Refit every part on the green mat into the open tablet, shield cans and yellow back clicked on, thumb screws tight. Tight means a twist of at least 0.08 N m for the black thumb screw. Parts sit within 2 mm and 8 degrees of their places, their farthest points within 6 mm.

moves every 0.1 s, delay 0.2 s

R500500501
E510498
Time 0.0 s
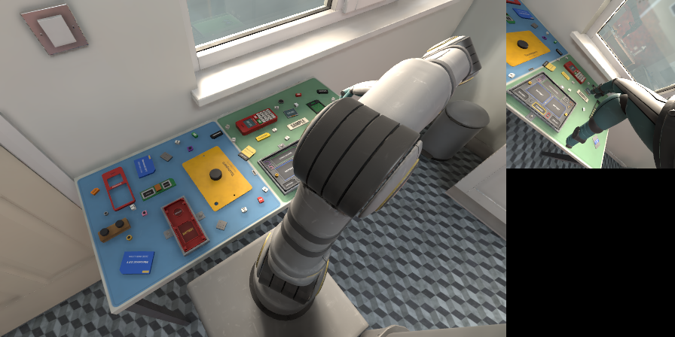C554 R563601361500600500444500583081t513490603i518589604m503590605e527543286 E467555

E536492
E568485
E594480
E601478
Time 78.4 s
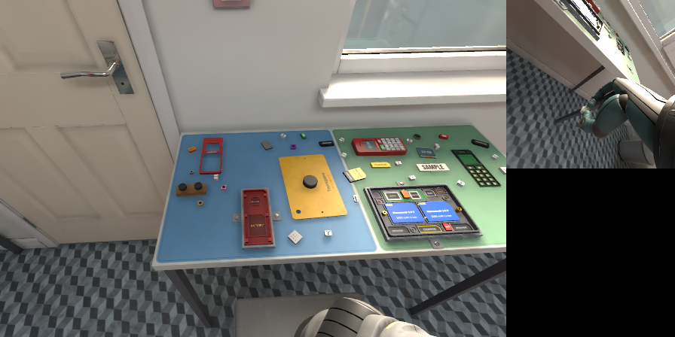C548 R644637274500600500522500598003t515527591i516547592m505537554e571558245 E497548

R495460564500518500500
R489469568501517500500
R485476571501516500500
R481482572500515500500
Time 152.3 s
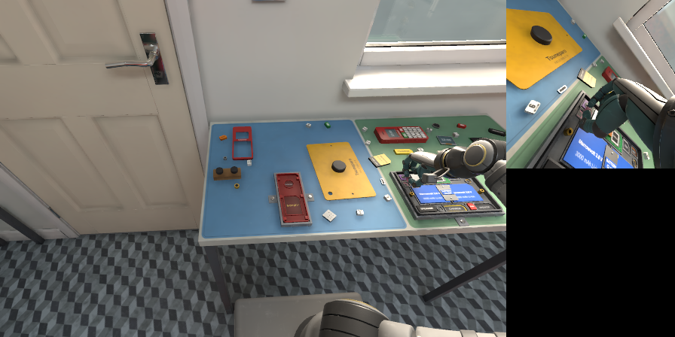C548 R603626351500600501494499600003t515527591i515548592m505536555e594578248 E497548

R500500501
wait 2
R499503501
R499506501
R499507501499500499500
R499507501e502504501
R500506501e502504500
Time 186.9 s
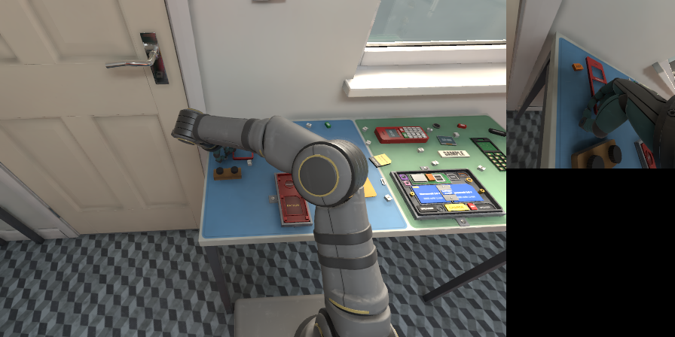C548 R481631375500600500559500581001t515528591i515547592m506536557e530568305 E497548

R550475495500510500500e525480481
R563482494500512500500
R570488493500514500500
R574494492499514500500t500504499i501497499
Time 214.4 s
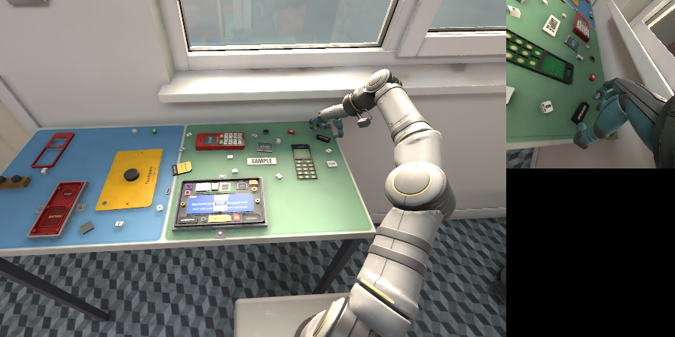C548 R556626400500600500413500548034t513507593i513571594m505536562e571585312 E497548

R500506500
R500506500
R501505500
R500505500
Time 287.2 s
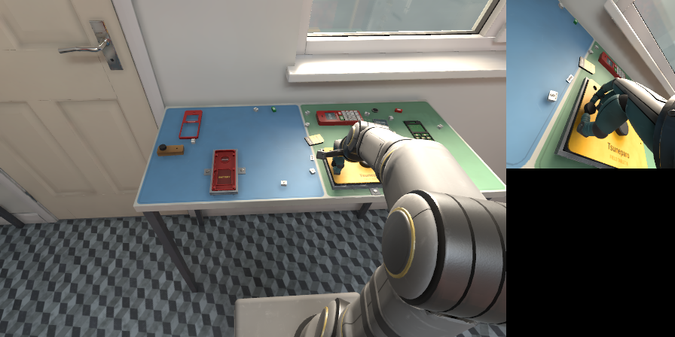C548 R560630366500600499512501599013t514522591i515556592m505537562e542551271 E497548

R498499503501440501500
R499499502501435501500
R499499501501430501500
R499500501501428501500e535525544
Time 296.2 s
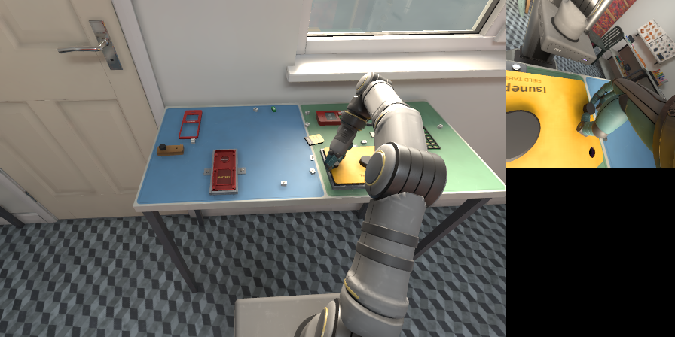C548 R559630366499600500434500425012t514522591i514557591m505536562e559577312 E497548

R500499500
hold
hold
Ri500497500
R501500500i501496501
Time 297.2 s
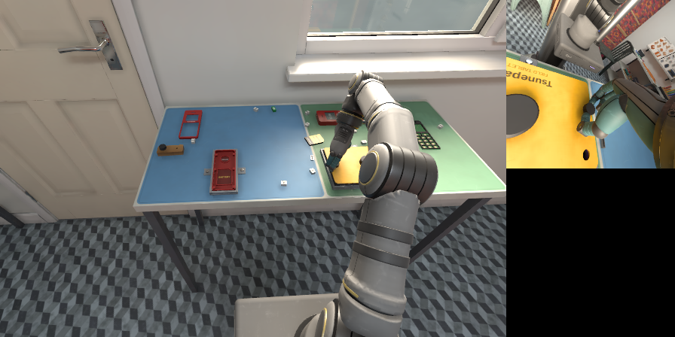C548 R559630366500600500440500420010t514522591i515552592m505536562e558577313 E497548

R501499501500570501500t501510496i501492495
R501499501500572501500i501491496
R501498501500572501500t501510496m500500497
R501498501500572501500i502491496
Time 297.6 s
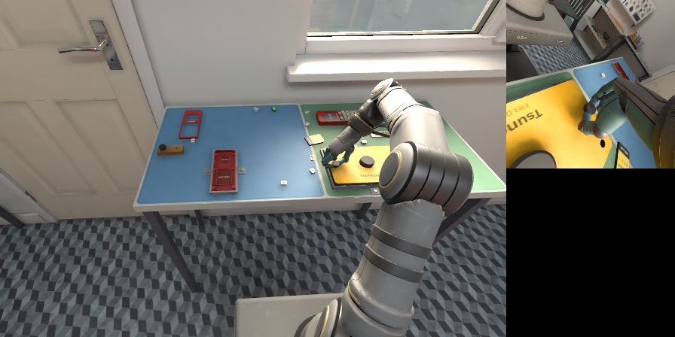C548 R559631367501600500403501476007t514524590i515551591m505536559e560570305 E497548

R502499500500572500500m500500497
R502499500500572500500m500500497
R502499499500571500500
R502499499501566500500
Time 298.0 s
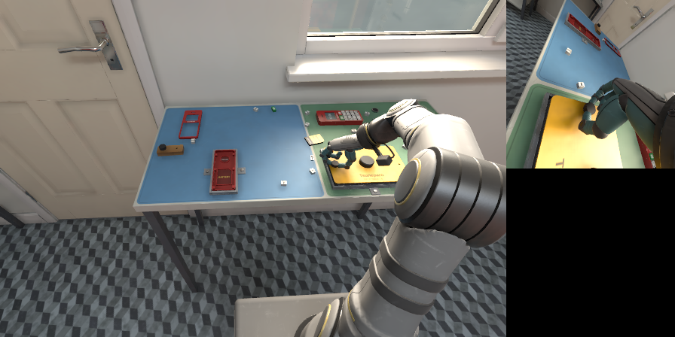C548 R559631367500600499417500556006t514525590i516551591m505537556e555558289 E497548

R502499499500560499500t502509496m500501498
R502499499500554499500
R501499500501548500500
R500499500501543500500
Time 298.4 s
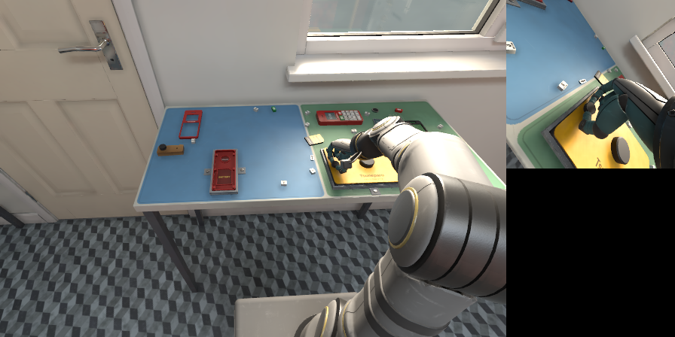C548 R560631366500600499479501598006t514525590i516552591m506537554e546552276 E497548

R500499500501540500500
R500499500500540499500
R500499500500543499500
R501499501500546498500
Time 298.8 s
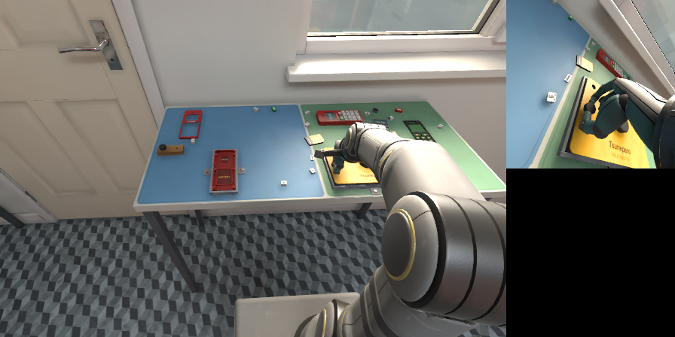C548 R560631366499600499529501596007t514525590i516552591m505538553e542551271 E497548

R501499501500553498500
R502498501500561498500
R501498501500568498500
R501498500500571498500
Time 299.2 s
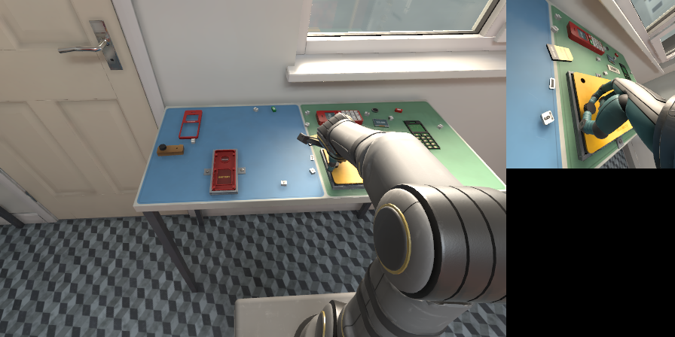C548 R560631366498600499575502566007t514525590i516552591m506538553e542552274 E497548

R500499500500572498500
R500499499499573499500
R500499500499573499500
R500499500499573499500
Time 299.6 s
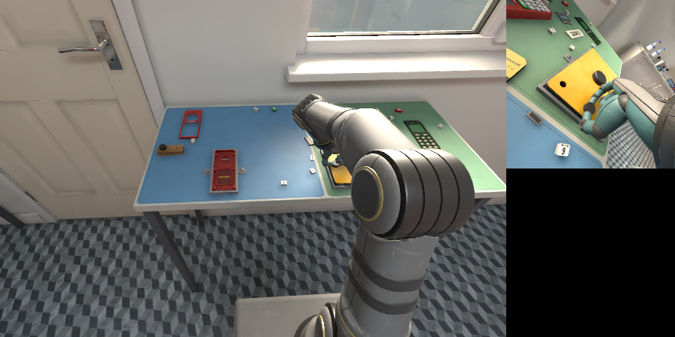C548 R560631366499600501600501491007t514525590i516551591m506538553e542556289 E497548

R500499500499572499500
R499499500499572500500
R500499500499557500500
R500499500499535500500
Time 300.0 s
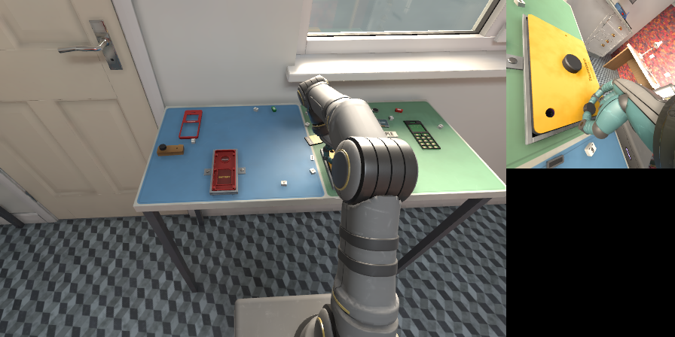C548 R559631366500600501560501420007t514525590i516552591m506538553e543567306 E497548

Rt503508497i500492497
Rt503504498i500495498
Rt502503498i500496498
hold
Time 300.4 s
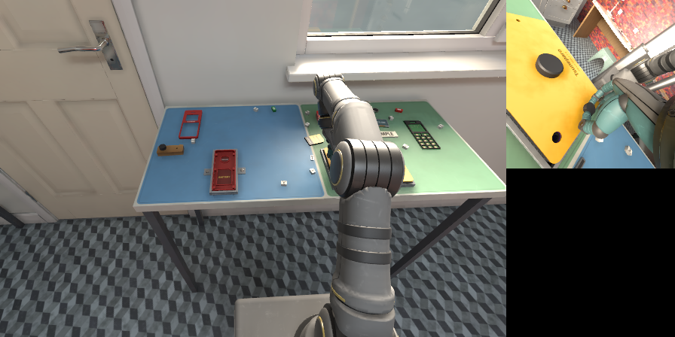C548 R559631366501600500523500403007t515525590i515552592m506538553e545574313 E497548

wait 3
R501498500
hold
hold
R501499500
Rt500502499i500498499
R501499500500496501500t500499500i500500501
R501499500500476501500i500501500
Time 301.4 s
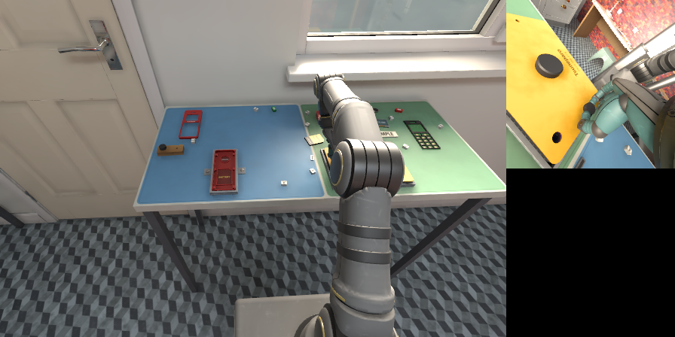C548 R559630366500600500523500403008t515525590i515552592m506538553e545575313 E497548

R502499499500454500500t500498500i500501500
R501499499500437500500t500498500i500502499e491469468
R501499500500430500500t500498500
R501499500500428500500t500498500
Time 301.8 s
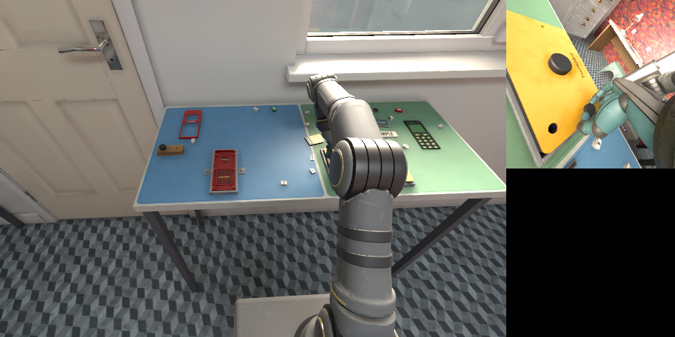C548 R560630366500600500551500414010t515523591i515554592m506538553e544572311 E497548

R501499500500428500500i500501500
R501499500500428499500t499500500i500502500m500499503
R501499501500428500500t499501500m500499505
R500500501500428500500m500500505
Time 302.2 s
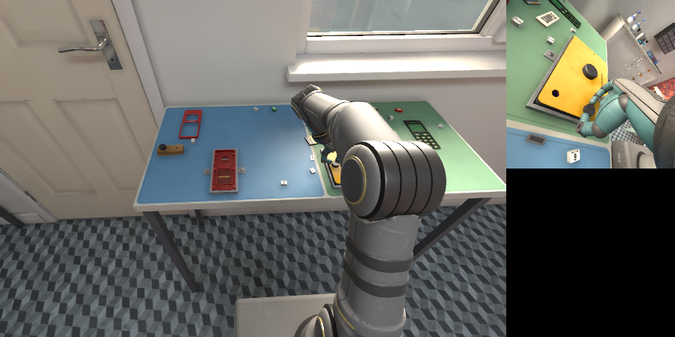C548 R560630366499600500598501480013t515521591i515556592m506537553e542560297 E497548

R500500501500429500500m500500504
R500500500500435500500
R500500500501443500500
R500499501501449500500m500500502
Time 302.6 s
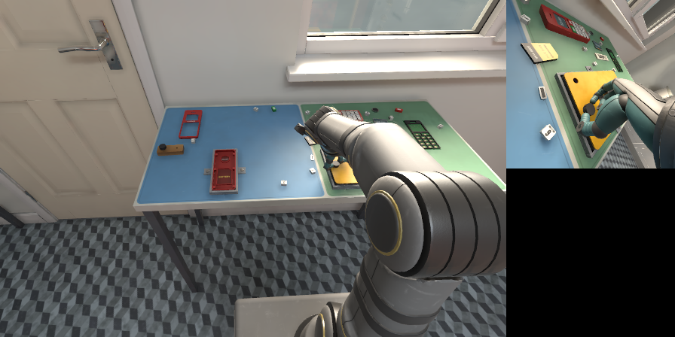C548 R560630366500600499581501559013t515521591i515557592m505537559e542553279 E497548

R501499502501454500500m500500502
R502499502501458500500m500500502
R502499502501460500500
R501499502501459500500m500500501
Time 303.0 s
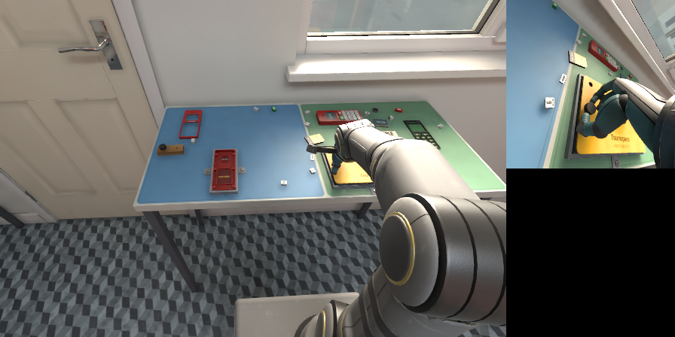C548 R560630366500600499534501594013t515522591i515557592m505537561e542551271 E497548

R500499502501454500500
R499499503501448500500
R499499503501441501500
R498499503501435501500
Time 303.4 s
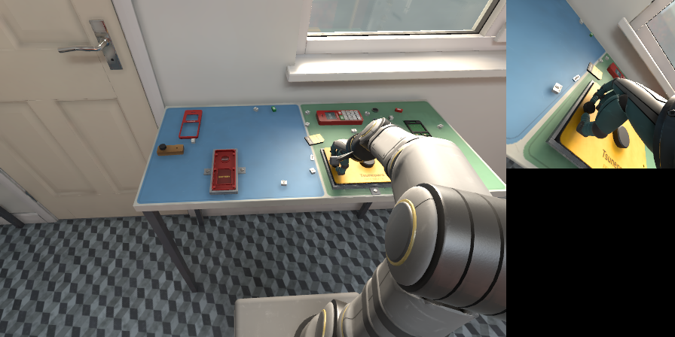C548 R560630366500600499486501599013t515522591i515557592m505536562e544551272 E497548

R499499502501430501500
R499499501501428501500
R499500499500427501500e529528547
R499500498500428501500
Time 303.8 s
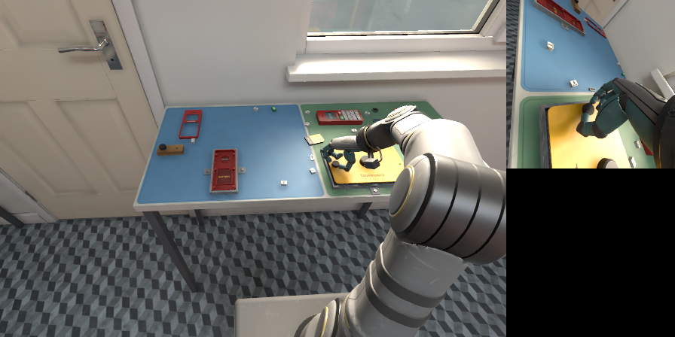C548 R560630367501600500423501563013t515522591i515557592m505536562e550555284 E497548

R499500498500428500500
R500500499500428500500
R500500499500428500500
R500500499499429500500
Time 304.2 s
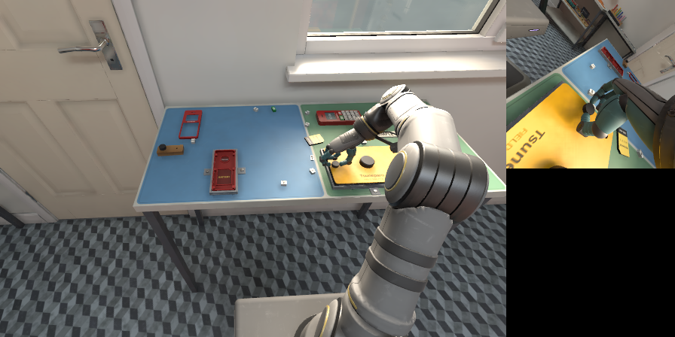C548 R559630367500600500401500484013t515522591i515557592m505536562e559565300 E497548

R500499499499446500500
R500499500499468500500
hold
hold
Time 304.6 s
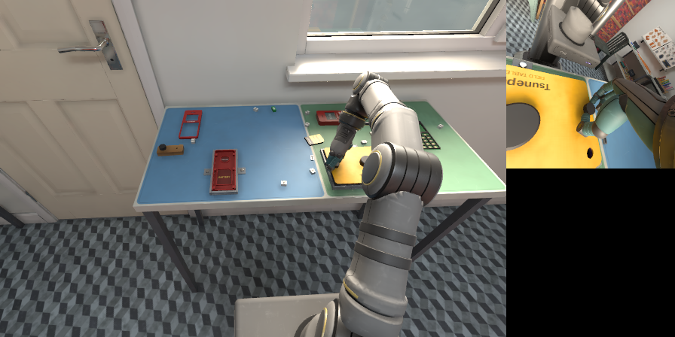C548 R559630366500600500434500425013t515522591i515557592m505536562e558576312 E497548

hold
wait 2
R499500499t500501500i500499500
R499501499t500505500i500495500
hold
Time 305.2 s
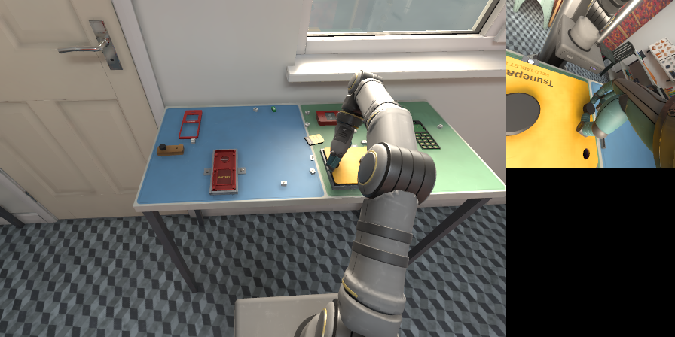C548 R559630366500600500443500418013t515522591i515557592m505536562e558578313 E497548

R500500500500505500500t500499500i501495500
R500500500500524500500
R500500500500546500500t500503498i501497498
R501500501500563500500t501508497i501494497m500500497
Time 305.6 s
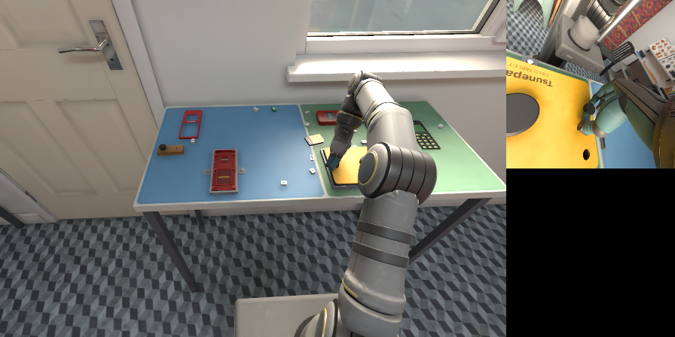C548 R559630366500600500442500419009t514523591i515553592m505536562e558577313 E497548

R501499501500570500500t501511496i501492495
R501499501500572500500
R501499501500572501500t501510496i501491496m500500497
R501499500501572501500
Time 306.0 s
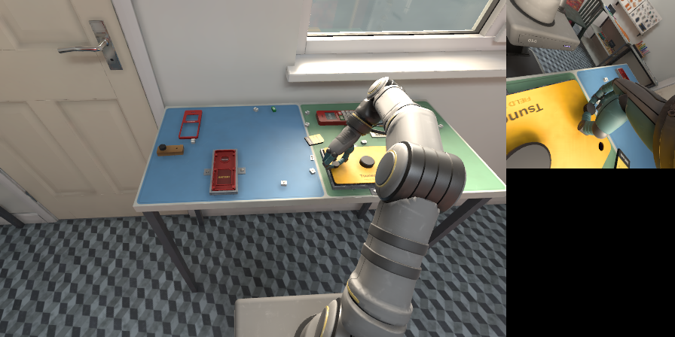C548 R559631366501600500406501466007t514524590i515551591m506537560e560570305 E497548

R501499500501572500500m500500497
R502499500500572500500t502510496m500500497
R502499500500571500500
R502499499500566500500
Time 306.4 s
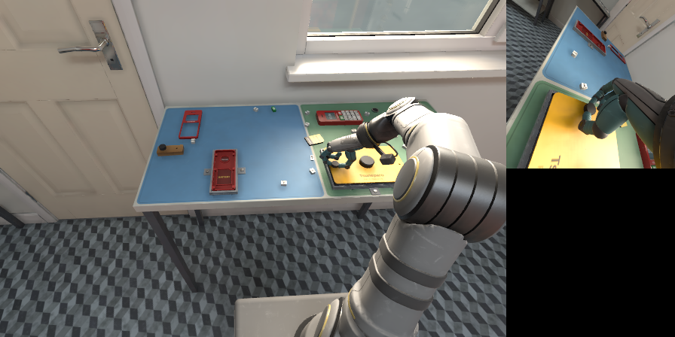C548 R559631367500600500412500547006t514525590i515551591m506537557e555558289 E497548

R502499499500560500500m500501498
R502500499500554499500
R501499499501547499500
R500499499501542499500
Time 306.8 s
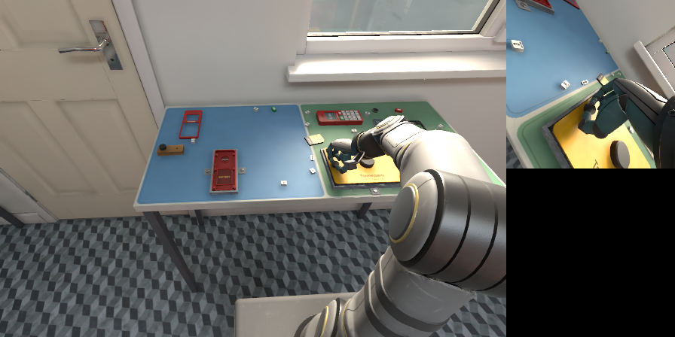C548 R560631366500600499471501596006t514525590i515552591m506537554e546552275 E497548

R500499500501539500500
R500499500500540500500
R500499500500543499500
R501499500500546498500
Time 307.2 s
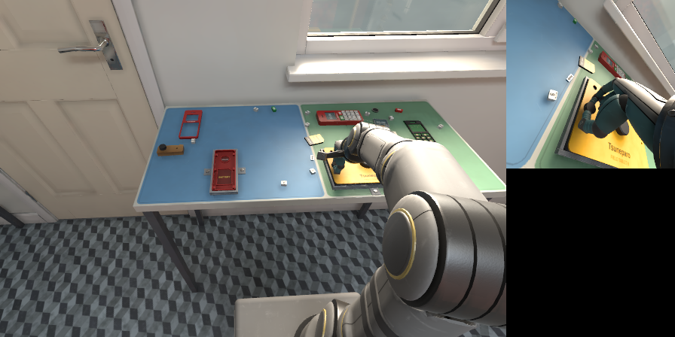C548 R560631366499600499523501597006t515526590i515552592m506538553e542551270 E497548

R501499500500553498500
R501499500500561498500
R501499500500568498500
R501499500500571498500
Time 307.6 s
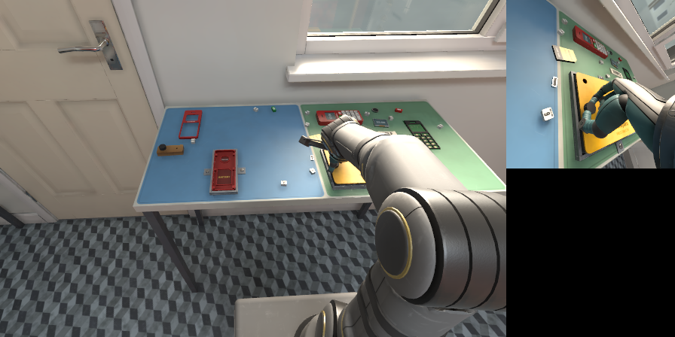C548 R560631366498600499569502572006t515526590i515552592m506538553e542552273 E497548

R501499499499572498500
R500499499499572499500
R499499499499572499500
R499499499499572499500
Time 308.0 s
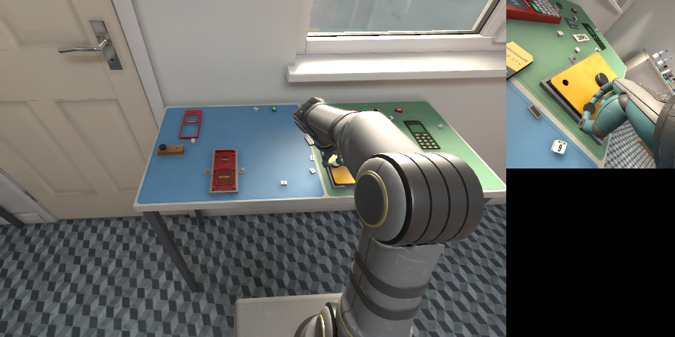C548 R560631366499600500600501501007t515525590i515551591m506538553e542556289 E497548

R499499499499572499500
R499499500499571500500
R499499500500557500500
R500499500500534500500
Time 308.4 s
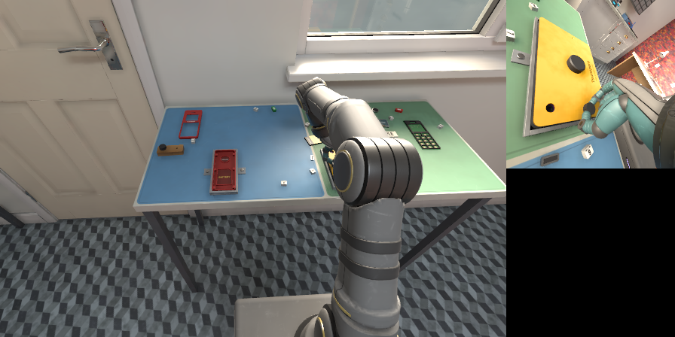C548 R559631366500600500567500426007t515525590i515551591m506538553e543567306 E497548

hold
R500499499500504500500
hold
hold
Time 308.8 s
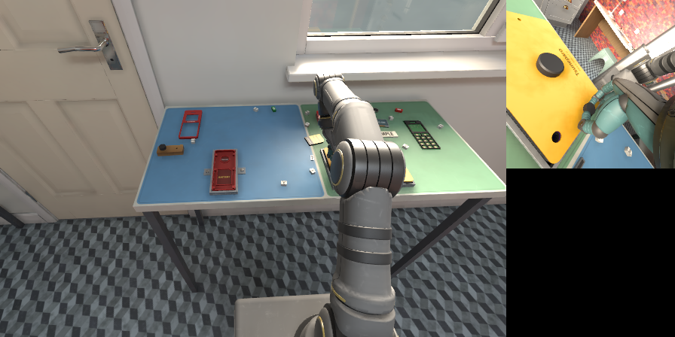C548 R559631366500600500524500403007t515525590i515551591m506538553e545574313 E497548

Rt500507498i501493497
R500499499500495500500t500502499i500498499
R501499499500476500500t500499500i500501500
R501499499500454500500i500501500e493479480
R501499499500437500500t500498500i500502500
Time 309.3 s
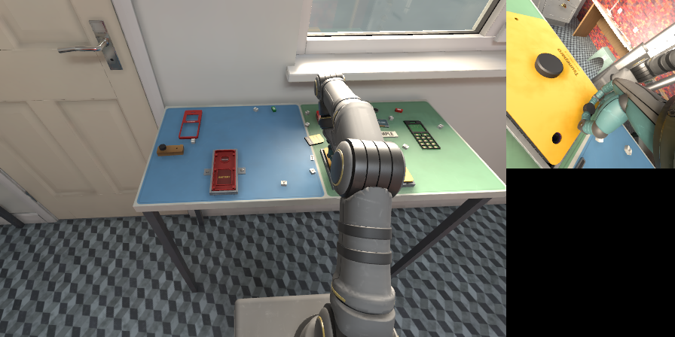C548 R559631366500600500523500403008t515524591i515551592m506538553e545574313 E497548

R501499500500430500500t499497500i500502500
R501499500500427499500i500502499
R501499500500426499500t499498499
R501499501500427499500t500501500i500502500m500499503
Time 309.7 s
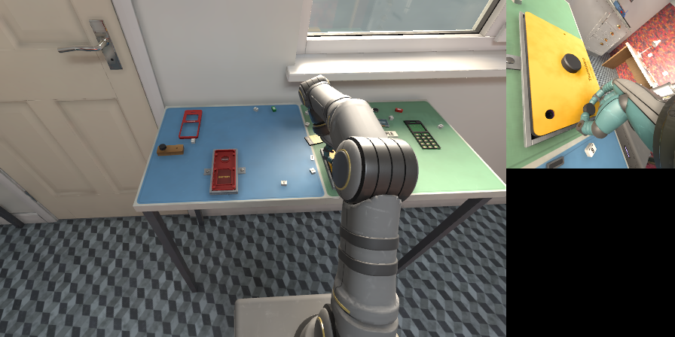C548 R560631365499600500574501432011t515522591i515554592m506538553e543566305 E497548

R501499501500428500500m500499506
R501499501500428500500m500499506
R500499500500429500500m500500505
R500499500501436500500m500500504
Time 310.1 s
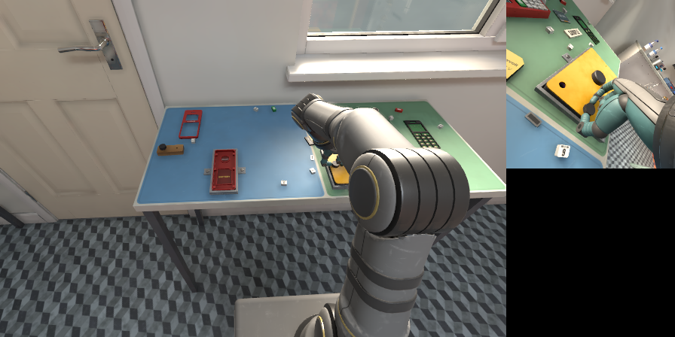C548 R560630366500600500600500500013t515521591i515556591m506537555e542556288 E497548

R499500501501444500500
R500500502501450500500
R500499502500454500500
R501498502501458500500
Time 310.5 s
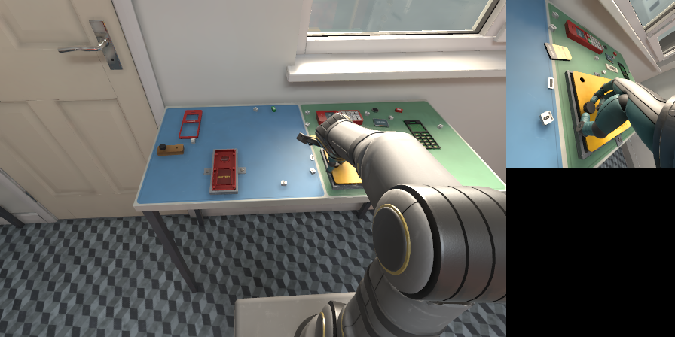C548 R556626366500600499564501576012t515522591i515556592m506536562e538547273 E497548

R502499502501460500500
R501499502501459500500
R500499502501455500500
R499499502501450500500
